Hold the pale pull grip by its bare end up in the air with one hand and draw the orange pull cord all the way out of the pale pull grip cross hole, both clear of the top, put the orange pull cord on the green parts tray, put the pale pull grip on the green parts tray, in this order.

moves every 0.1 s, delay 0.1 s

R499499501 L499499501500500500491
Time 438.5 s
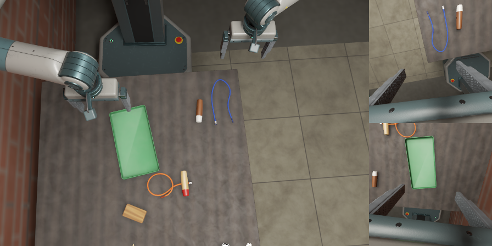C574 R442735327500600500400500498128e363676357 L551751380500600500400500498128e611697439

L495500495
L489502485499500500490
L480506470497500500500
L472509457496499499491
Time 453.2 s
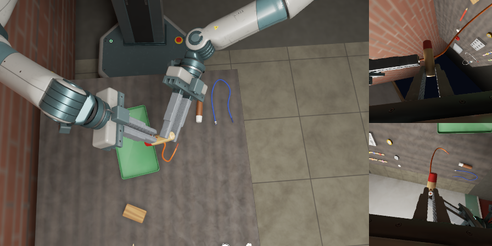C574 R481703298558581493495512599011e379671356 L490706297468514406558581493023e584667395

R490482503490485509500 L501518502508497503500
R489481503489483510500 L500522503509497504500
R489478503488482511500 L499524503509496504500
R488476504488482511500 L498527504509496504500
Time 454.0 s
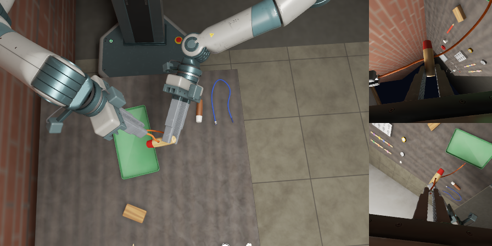C574 R475691299542590489457530585011e386659360 L491721298473529408550586512023e581670391

R485468504488483510500 L492538506509497504500e489515484
R485468504489484510500 L490539507508497504500e488516483
R486467504489484510500 L489539507508497503500
R486468505490485509500 L490539507508497503500
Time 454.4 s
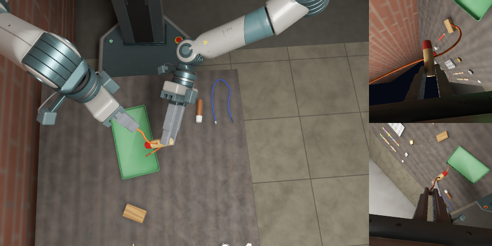C574 R470681300534593484438535570011e389652363 L488734299475537410545586523023e578674386

R486468505491486508500 L489539507508497503500
R486468505491487508500 L489539507507497503500
R487469504491488508500 L489538507507497503500
R487469504491488508500 L488538507506498503500e486522485
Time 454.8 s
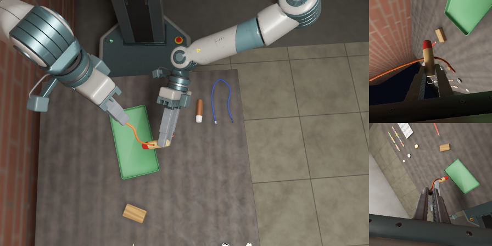C574 R466671301529594480424535555011e391646367 L485747301477544413541585532023e574680381

R487470504492488507500 L488537507506498503500e487521486
R488473504493490506500 L489532507505498502500e487518487
R490479504495493504500 L491524506504498502500e490514490
R494487503497496503500 L494514504
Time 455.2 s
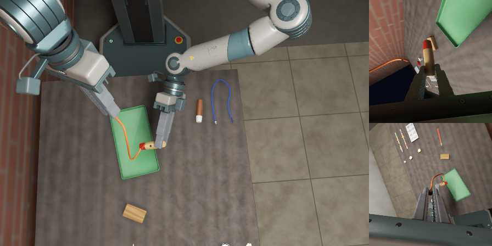C574 R462661302524594474415533541011e392640371 L482759303478549416537584539023e570687376

hold
hold
L499500501
hold
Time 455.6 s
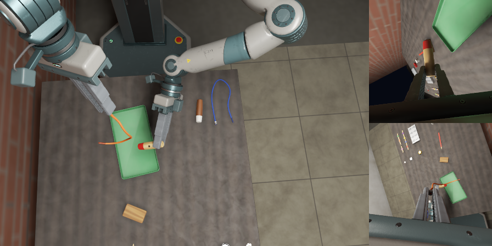C574 R461658302522594473413532538011e393638372 L481763304478550416536584541023e569689375

R498499502
hold
hold
R498499502
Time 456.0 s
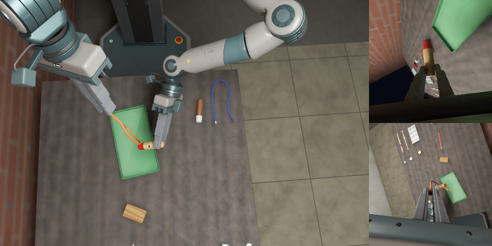C574 R461658302522594473413532538011e393638372 L481763304478550416536584541023e568689375

hold
hold
hold
hold
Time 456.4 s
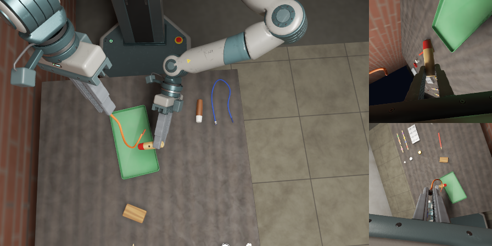C574 R461658302522594473413532538011e393638372 L481763304478550416536584541023e569689375

hold
hold
hold
hold
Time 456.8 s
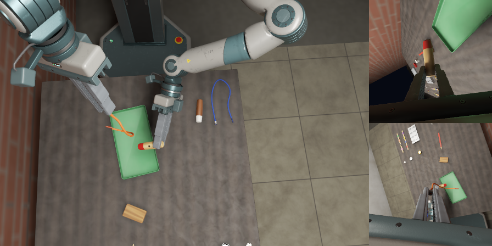C574 R461658302522594473413532538011e393638372 L481763304478550416536584541023e569689375

hold
hold
hold
hold
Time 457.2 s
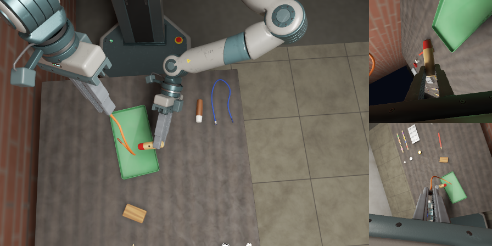C574 R461658302522594473413532538011e393638372 L481763304478550416536584541023e569689375

hold
hold
hold
hold
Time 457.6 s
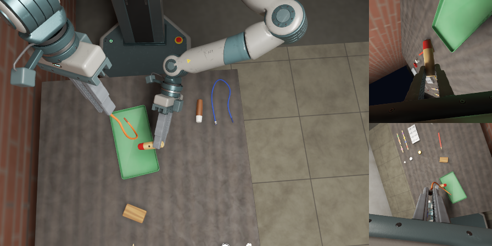C574 R461658302522594473413532538011e393638372 L481763304478550416536584541023e569689375

hold
hold
hold
hold
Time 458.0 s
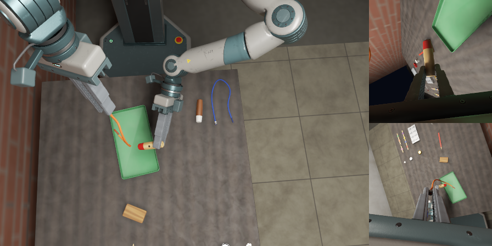C574 R461658302522594473413532538011e393638372 L481763304478550416536584541023e569689375

hold
hold
hold
hold
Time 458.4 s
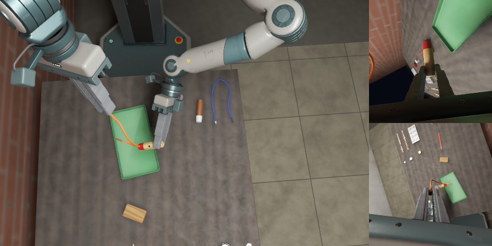C574 R461658302522594473413532538011e393638372 L481763304478550416536584541023e569689375

hold
hold
R497509501499496502500 L504499505503499501500
R496520501498492504500 L509500510506498503500
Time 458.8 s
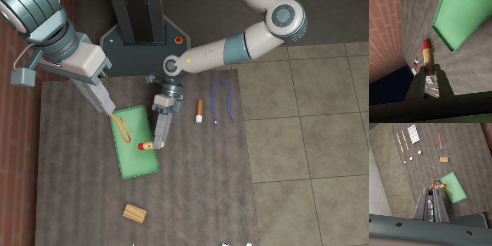C574 R461658302522594473413532538011e393638372 L481763304478550416536584541023e569689375

R495535501496487508500 L514500514509497504500
R495545501495484511500 L517501517511496505500
R495551501495482513500 L518502518512495505500
R495554501496481513500e487521488 L518502519513495506500
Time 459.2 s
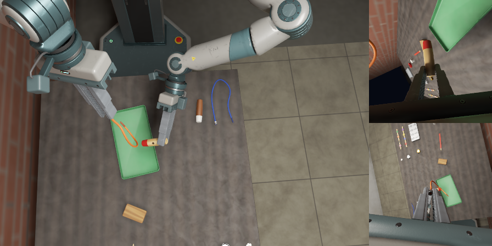C574 R460667302519594471407526526011e388642369 L485763307478556420531582548023e573687378

R496554501495480513500 L517502518513495506500
R495555501495480513500 L517502517513495506500
R496554501495480513500 L516502517513495506500
R496555501495481514500 L515502516513495506500
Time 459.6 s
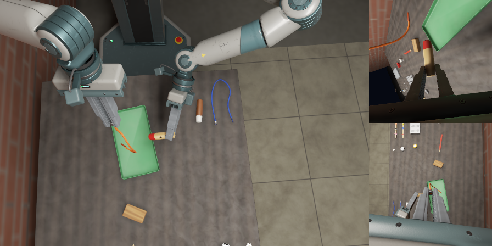C574 R459685301511594469401513503011e383648365 L490764313478565427523576561023e578683384

R497555501495481514500 L514502516513495506500e512493514
R498556501495481514500 L514502515513495505500e514499514
R499557502496483512500 L513502514513495505500
R499559502497486509500 L512502514513495506500
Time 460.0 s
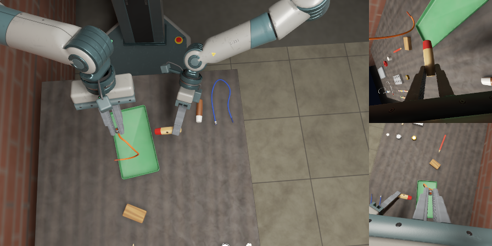C574 R459703301503594465402496482011e381655362 L496766318478574436514567573023e583681389

R499563502498491505500 L511502513513495506500
R498566501 L511502513513495506500
R496569502 L510502512513495506500e507500509
R495569502 L509503512512495506500e510505510
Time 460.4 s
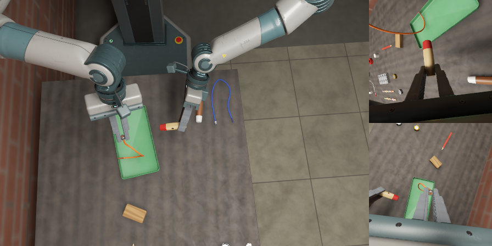C574 R459724301500593462405488470011e379664358 L500767322476581446505556582023e586680393

R492570502500500500500 L509503511512495506500e508506508
R490569503 L508503511513495505500e506503506
R489569506 L507502510513495505500e502500503
R488568510 L506502509513495505500
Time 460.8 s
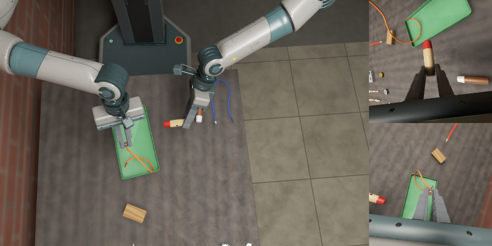C574 R457747301500593463406487470011e377677355 L503768325473586456497545589023e589681396

R487566518 L505502508513495506500
R486563526 L505502508513495506500
R486559534 L504502508513495506500
R485556539 L503503508512496506500
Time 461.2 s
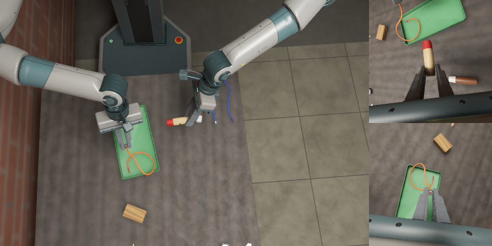C574 R453769306500593462406488470011e373688353 L505769328469590468489530595023e590681398

R485551541 L502503506512496506500
R486545540 L502503505512495506500
R488538536e492520501 L501502505513495506500
R489531531e495517501 L501502504512495506500
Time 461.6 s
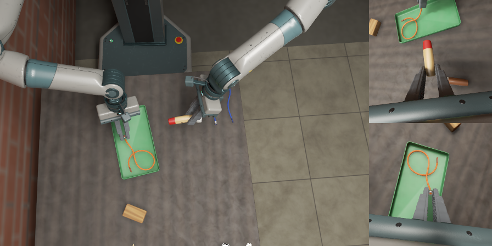C574 R448786318500593462406488470011e368698353 L506770330464591479483516597023e591682398

R491524525e496515502 L500502504511496505500e496504494
R493517519 L499501503508497504500e496504494
R496509512 L498500502505498502500
hold
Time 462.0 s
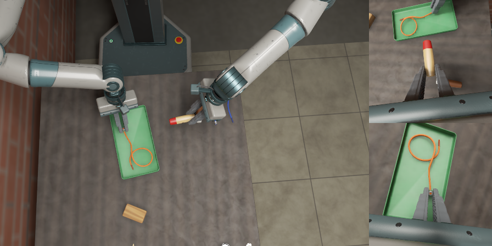C574 R445795326500593462406488470011e366703354 L507771330459591488477502597023e590684397

R499501503 L499499502
hold
hold
hold
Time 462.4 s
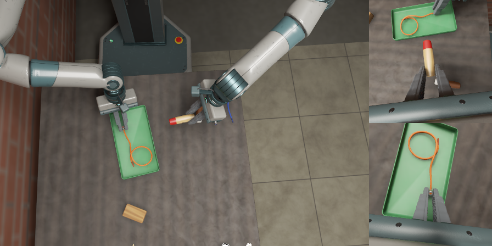C574 R445797328500593462406488470011e366704354 L507772331459591490476500597023e590684397

hold
R500500499
hold
hold
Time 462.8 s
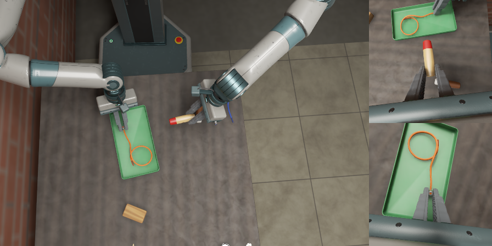C574 R445797328500593462406488470011e366704354 L507772331459591490476500597023e590684397

hold
hold
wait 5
R500499501500500500514
hold
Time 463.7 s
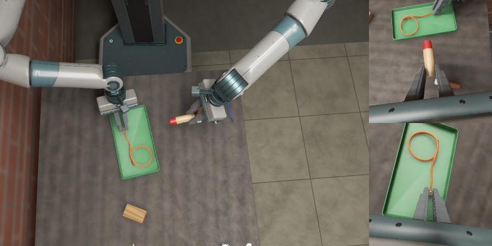C574 R445797327500593463406488470013e366704354 L507772331459591490476500597023e590684397

hold
R499499501
R499496501 L497499501
R499486502503500500500 L490499502
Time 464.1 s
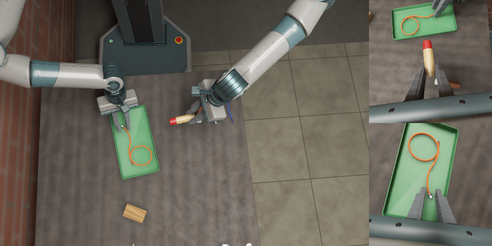C574 R445797327500593463406488470025e366704354 L507772331459591490476500597023e590684397

R498472502507500500500 L481499504
R497458499511501500500 L469499506
R495450494513501499510 L459499508e478493477
R494446486514501499500 L450501510e472492472
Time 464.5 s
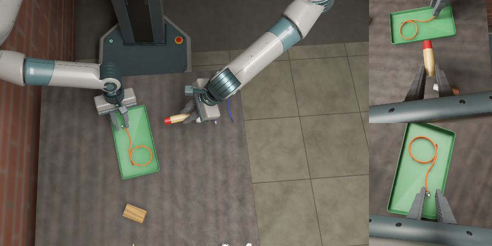C574 R445788327499595470405490469027e365699354 L501772332459591490476500597023e588684394

R493446479514501499508 L444504511e466491468
R492449473514501500500 L442507511
R491452468513501500509 L442511511
R491456463512501499500 L443517511
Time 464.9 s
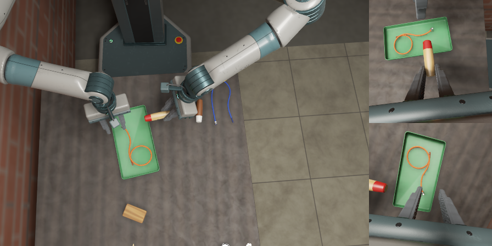C574 R443771320499599485405495469051e363689355 L483773334459591490476500597023e579680385

R491461462511500499509 L445523511e456507466
R491468466509500499500 L450531510
R493476474506500500500 L458536509
R496486485 L469539507
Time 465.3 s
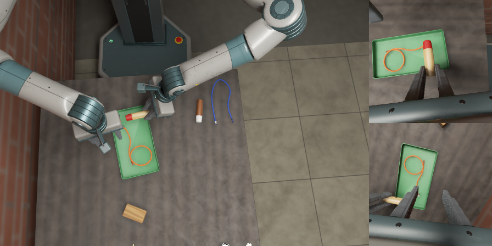C574 R440759308500600498405500469061e367686355 L466782337459591490476500597023e565681374

L479537506
R499497498500500500500 L488532504e483522488
L493525503
R499499501 L497517501
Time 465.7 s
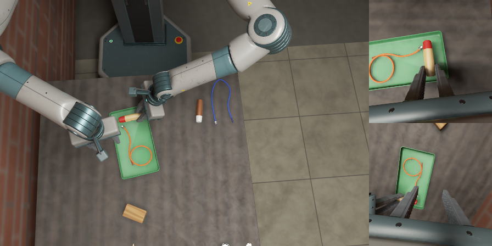C574 R440757305500600500405500469061e370685354 L459794338459591490476500597023e557689368

L499511501
L500505501
hold
hold
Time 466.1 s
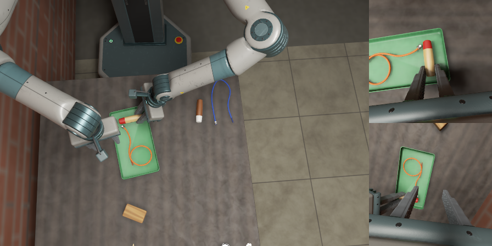C574 R440757305500600500405500469061e370685354 L459798338459591490476500597023e556692367

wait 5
L500499502500499500516
L501497502
L502488503
L503476503500500500504
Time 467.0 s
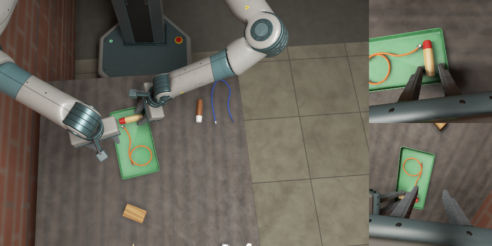C574 R439757305500600500405500469061e370685354 L459798339459591490476500597039e556692367

L507461503
L512450504500500500508e516468514
L517444506e521465519
L521443507500500500508e523466522
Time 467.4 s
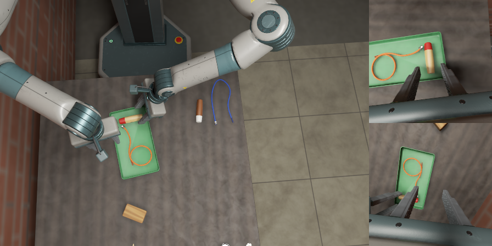C574 R440757305500600500405500469061e370685354 L461787339459591490476500597051e560685370

L520449507
L518458506
L511473505
hold
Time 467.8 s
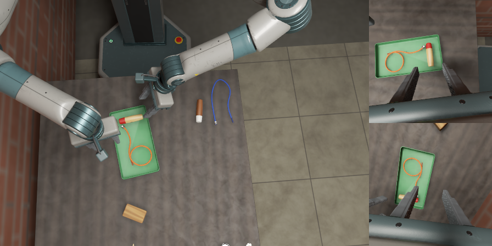C574 R440757305500600500405500469061e370685354 L467771341459590489475500597059e568675377

L501495502
hold
hold
hold
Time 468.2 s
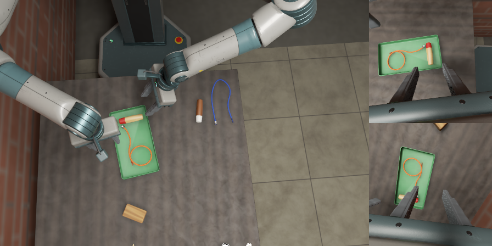C574 R440757305500600500405500469061e370685354 L469767341459590490476500597059e569674379

hold
hold
hold
hold
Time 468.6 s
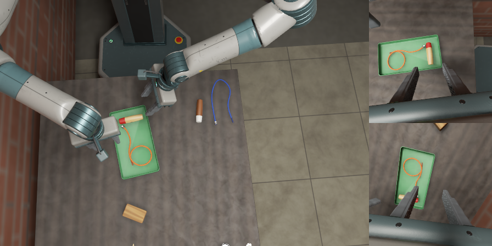C574 R440757305500600500405500469061e370685354 L469767341459590490476500597059e569674379

hold
hold
hold
hold
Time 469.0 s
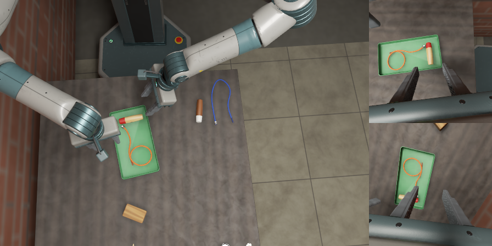C574 R440757305500600500405500469061e370685354 L469767341459590490476500597059e569674379

done
